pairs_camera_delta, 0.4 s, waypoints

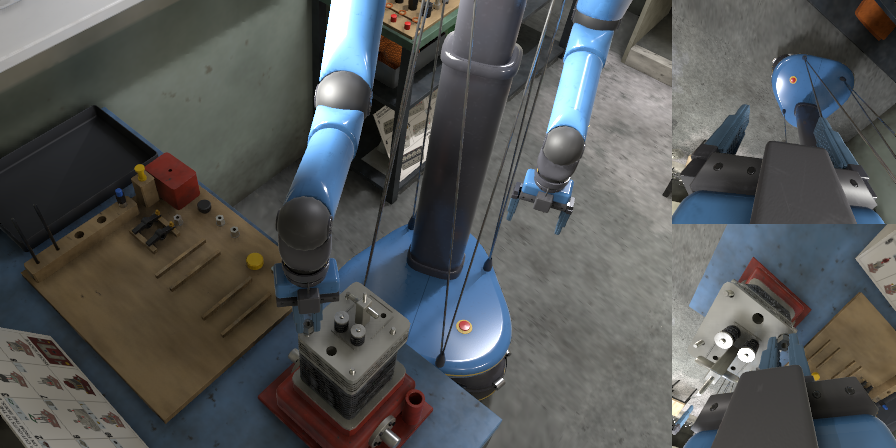R -45 156 1108, -1 70 71, -99 9 -10, 16. L 431 -9 1493, -2 63 78, -94 -29 21, 94. Base. Camera 2040, 2 -63 -78

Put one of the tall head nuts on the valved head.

R: position x=+0 y=+6 z=+9 grip=-6 | L: position x=+0 y=+0 z=+0 rotation rx=-0.1 ry=+0.0 rz=+0.0 | base forward=+0 left=+0 turn_left=+0.0
